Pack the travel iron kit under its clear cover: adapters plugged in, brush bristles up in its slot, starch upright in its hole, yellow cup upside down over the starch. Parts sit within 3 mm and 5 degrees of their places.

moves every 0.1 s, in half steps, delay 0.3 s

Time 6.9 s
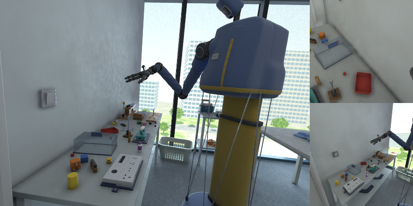C508 R457502569435545439430494571152t500408677i515590678m485590678e584531664

B518572469
B518570469
B518567470
B517565472
B515561473
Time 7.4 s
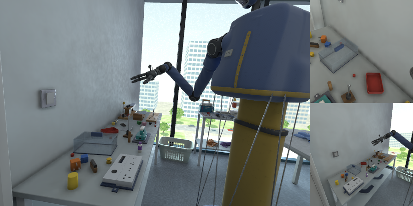C508 R470502552428545447438494579152t500408677i515590678m485590678e608531631

B514558474
B513553477
B512548479
B511543481
B509536484
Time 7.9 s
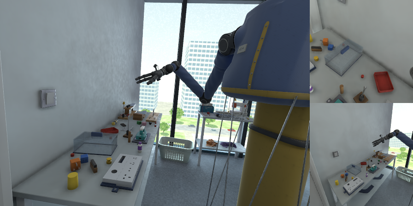C508 R480502537423545455447494584152t500408677i515590678m485590678e626531600

B507530487
B505523490
B504517493
B503510496
hold
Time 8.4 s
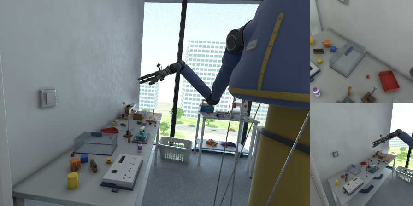C508 R485502526420545460452494588152t500408677i515590678m485590678e636531580

hold
hold
hold
hold
hold
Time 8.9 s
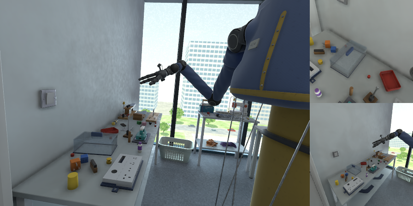C508 R486502525420545460453494588152t500408677i515590678m485590678e638531575

hold
hold
hold
R495496486506496499500t500506500i500494500m500494500
R484496472511492499500t500512500i500488500m500488500
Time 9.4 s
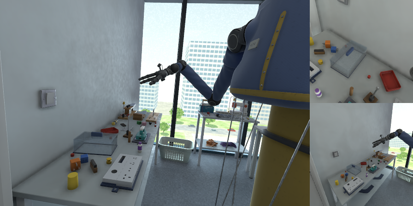C508 R486502524420545460453494588152t500408677i515590678m485590678e637531575

R468496453520486497500t500511500i500489500m500489500
R458498440525480497500t500509499i500490499m500490499
R453504433528476496500t500507499i500490499m500490499
R451514432531476496500t500506500i500489500m500489500
R452526431528474496500t500506500i500495500m500495500
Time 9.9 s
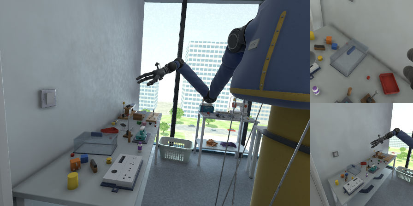C508 R481502517424550459446486583136t500420677i515578679m485578679e629526580

R454536432525474497500t500507500i500495500m500495500
R456544433522474497500t500508500i500495500m500495500e415462508
R459550436522474497500t500499500i500497500m500497500e421458510
R459558438522472497500t500511502i500487501m500487501e423470499
R458566437520472497500t500502500i500499500m500499500e424500474
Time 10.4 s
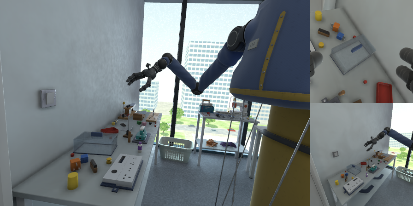C508 R469509502434562458430470565115t500430677i515567678m485567678e602510590

R456570433520472497500t500501500i500499500m500499500e423524453
R456574433520470497500t500498499i500505500m500505500e421534442
R455572430518470496500i500503500m500503500e421514452
R457570434517470498500e424498462
R455568437517470498500e425504453
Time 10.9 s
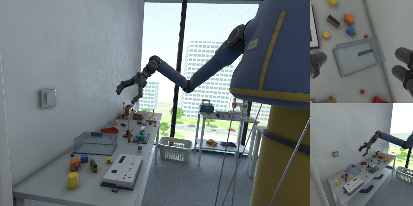C508 R456528484447573457416461536103t500435677i515561678m485561678e580506586

R458572437517468498500
R456572433514468498500e425510440
R456572433514468498500e423492449
R453570436514468498500e424494439
R453566436511468499500
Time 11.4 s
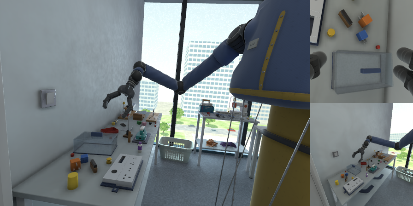C508 R444549467462581455409460504105t500435677i515563678m485563678e559510571

R456562436511466499500
R454558435511466499500
R453552433508466499500
R452546431508464499500
R454536432507464500500e418470407
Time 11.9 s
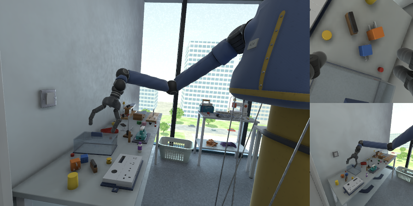C508 R431568450478586455412463471105t500435677i515563678m485563678e539510552

R452530431506466499500e411444412
R457524444504470498500e417432421
R466512459503476500500e437444434
R483504477502486501500e464470455
R496498489
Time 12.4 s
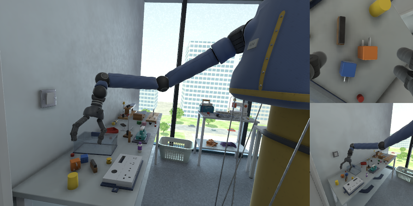C508 R419580431495589455425466442105t500435677i515563678m485563678e518503528

hold
hold
hold
hold
R504496495
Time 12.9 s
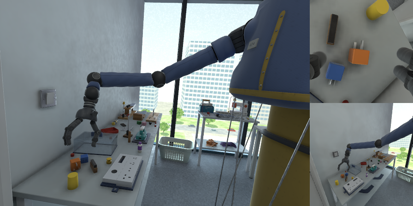C508 R415582427499589455431467436105t500435677i515563678m485563678e510496519

R504496495
hold
hold
R502502497500498500500t500509500i500493500m500493500
R499508494t500513500i500489500m500489500
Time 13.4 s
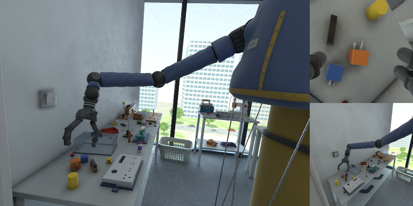C508 R415582427499589455431467436105t500435677i515563678m485563678e510496518

R497516490i500489500m500489500
R497522490500498500500i500489500m500489500
R497526490t500503500i500488500m500488500
R496524489502498501500t500503500i500488500m500488500
R497524490502496501500t500511500i500489500m500489500
R497522490t500512500i500495500m500495500
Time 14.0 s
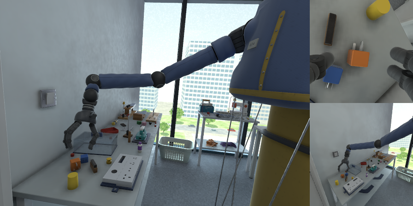C508 R414586426500589455432467435081t500448677i515551678m485551678e509497515

R497524490500498500500t500502500i500499500m500499500
R497524490500498500500t500507498i500491498m500491498
R496526492t500504500i500497500m500497500
R497526490502498501500t500509499i500495499m500495499
R500526490t500501501i500502501m500502501
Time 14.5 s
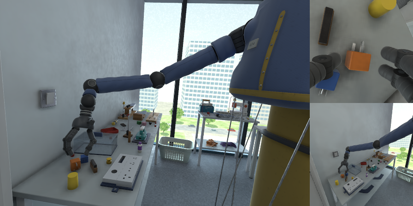C508 R413593423501589455433467433058t500458677i515539678m485539678e508497509

R502526491i500502500m500502500
R505522494
R505514494
R504504495
hold
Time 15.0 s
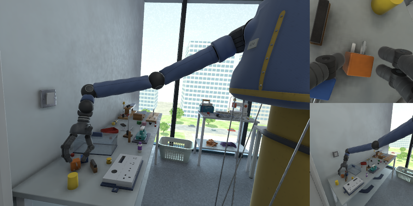C508 R412600421502590455434467432048t500464677i515534678m485534678e507499502

R503496500
hold
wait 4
R504494501
hold
R504496498
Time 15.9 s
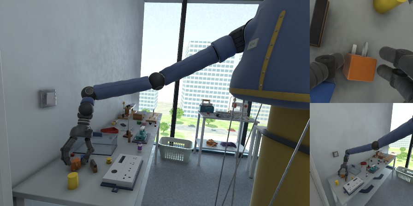C508 R412604421501590456434467432051t500462677i515536678m485536678e507499501

hold
Rt500509499i500492500m500492500
Rt500512499i500488500m500488500
Rt500502499i500499500m500499500
Rt500505498i500497499m500496499
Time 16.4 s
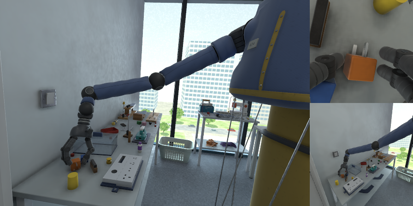C508 R412604421501590456434467432051t500463677i515536678m485536678e507500502

Rt500513496i500493498m500490497
Rt500521493i500485495m500484495
R503490500t500518494i500488496m500484495
R503480500t500518494i500491497m500480494
R503466500m500477494
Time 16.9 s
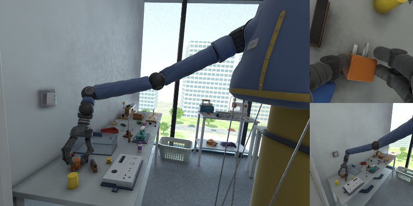C508 R412604421501590456434467432034t500472675i515525677m485531678e507500502

R502452497i500496500
R501450498t500518494
R503460500
R504476498
R502488497
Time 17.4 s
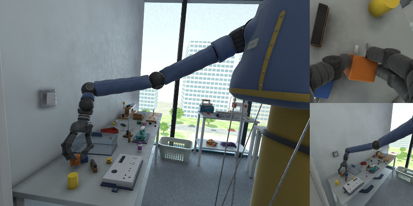C508 R412598421501590456434467432028t500474675i515516674m485532678e507498505

hold
hold
R501496496500506500500
R495496494500514500500
R490498490502526501500
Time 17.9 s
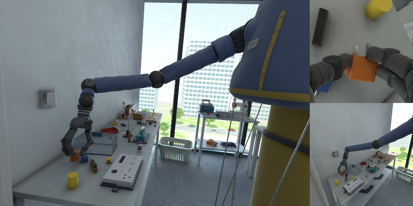C508 R412592421501590456434467432027t500474676i515516675m485532678e506497506

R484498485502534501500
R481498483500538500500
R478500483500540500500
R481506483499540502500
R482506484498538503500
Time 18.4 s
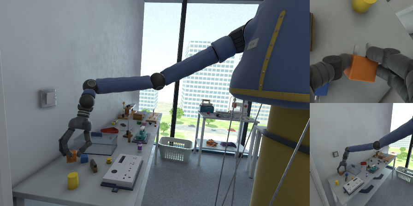C508 R409593419494590457424468444027t500474676i515516675m485532678e509500507

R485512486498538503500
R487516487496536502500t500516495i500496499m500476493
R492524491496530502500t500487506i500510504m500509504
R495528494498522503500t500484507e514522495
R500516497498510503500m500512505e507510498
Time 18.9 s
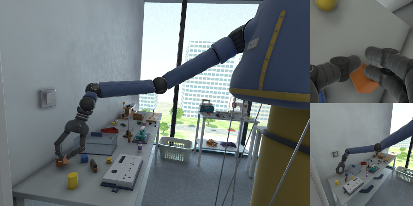C508 R402595415478589461408468478001t500490670i515514674m485513673e513507507

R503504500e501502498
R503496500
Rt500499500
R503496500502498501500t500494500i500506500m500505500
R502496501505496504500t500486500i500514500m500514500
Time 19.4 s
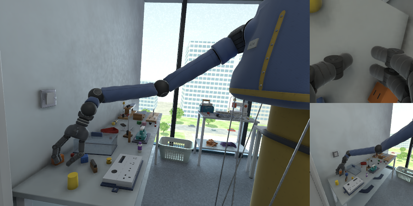C508 R401600414472588462406466491026t500475677i515523678m485524678e516511507

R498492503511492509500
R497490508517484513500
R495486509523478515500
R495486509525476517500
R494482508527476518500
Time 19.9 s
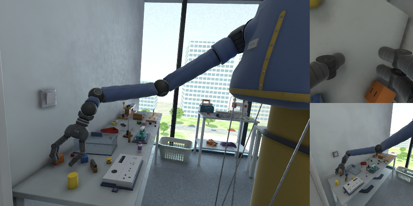C508 R400600415470589465408463485051t500463677i515536678m485536678e516511507

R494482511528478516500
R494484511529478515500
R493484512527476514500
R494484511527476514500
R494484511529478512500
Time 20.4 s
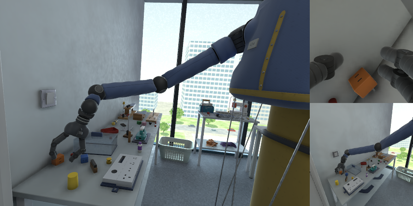C508 R398597418462590479421457456054t500461677i515537678m485538678e513505510

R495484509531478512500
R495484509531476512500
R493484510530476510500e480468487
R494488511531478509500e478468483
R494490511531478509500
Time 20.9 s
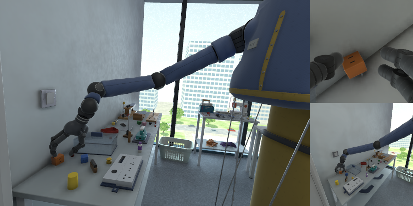C508 R396593422454589494439463430054t500461677i515537678m485538678e509499509

R497494508532478507500
R494496508532480507500
R497502508534480506500
R497506508532480504500
R496510505532480504500
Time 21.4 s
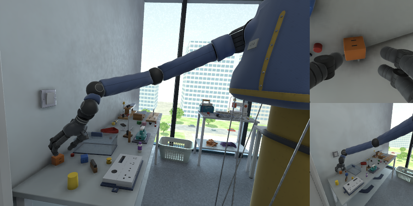C508 R393591425448585506456479412054t500461677i515537678m485538678e504491507

R498512506530482503500
R499508504523486503500
R502504501516492502500
hold
hold
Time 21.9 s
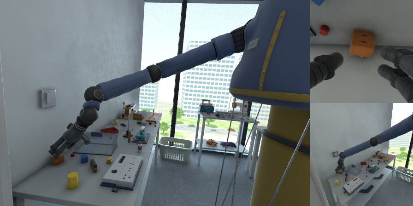C508 R391595428441578521475507403054t500461677i515538678m485538678e500487500

R503496500500500500500
hold
R501500498
R498508499
R494520501
R492530501500498500500
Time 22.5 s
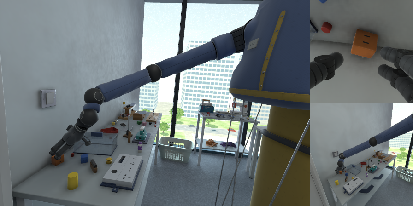C508 R391595428440576523478512403054t500461677i515538678m485538678e500487498

R490536500e499508472
R490532503
R492526501
R496518502
R500510500
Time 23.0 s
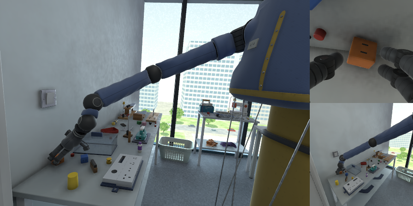C508 R389603428440577523479512403054t500461677i515538678m485538678e500489494

R501502498
hold
hold
Rt500502500i500499501m500498500
Rt500510500i500490500m500490500
Rt500504499i500498500m500497499
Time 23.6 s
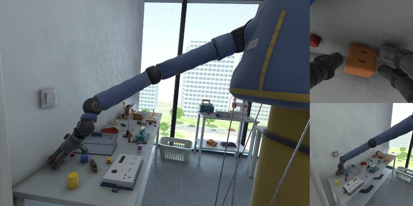C508 R387607429440577522478511403054t500461677i515537678m485538678e501490491

Rt500511497i500492498m500492498
R503496500t500518494i500487496m500486496
Rt500521494i500483496m500482496
Ri500488497m500481495
R507490498i500493499m500478495
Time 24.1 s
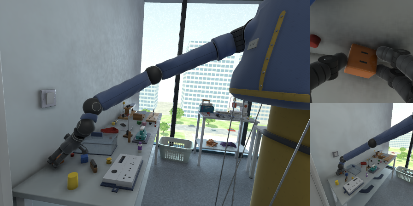C508 R387607429440577522479511403039t500469675i515530677m485532677e501490491

R512482494t500510497i500501501m500481495
R520470490t500504500i500507503m500485497
R530460488
R530462490
R522472491t500509497i500500499
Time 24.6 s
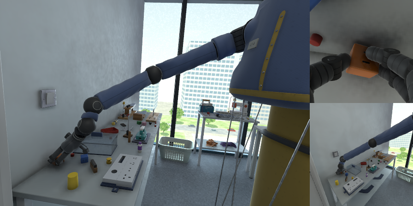C508 R389605428440577522479511403030t500473675i515516674m485534679e501490493

R513484493t500512496i500498499m500485496
Rt500513496i500497499m500484496
Rt500514495i500496499m500482495
R503496500t500516494i500495498m500480494
Rt500515495i500497499
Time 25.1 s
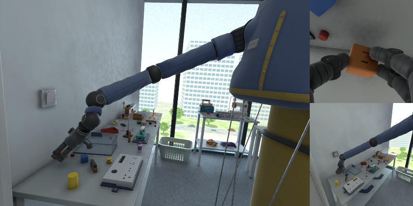C508 R394599426440577522479511403033t500471676i515521676m485533679e501489497

R512494497496502502500
R523492493490506503500
R540488490479510504500e512508540
R557482485471512505500
R566478483467514507500
